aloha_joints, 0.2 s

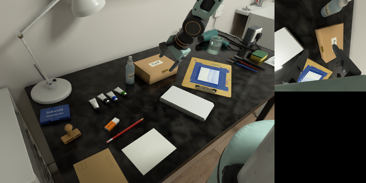R joints -21 42 8 116 -50 -4 -59, 533 292 134, 33 32 -89, 63 63 46, 68. Torso joints 163. Camera -196 319 544, 77 10 -63, 16 -99 4
[-0.358, 0.726, 0.139, 2.019, -0.873, -0.077, -1.024, 0.85, 0.163]

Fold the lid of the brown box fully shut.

[-0.354, 0.652, 0.139, 2.100, -0.870, -0.086, -1.022, 0.99, 0.163]
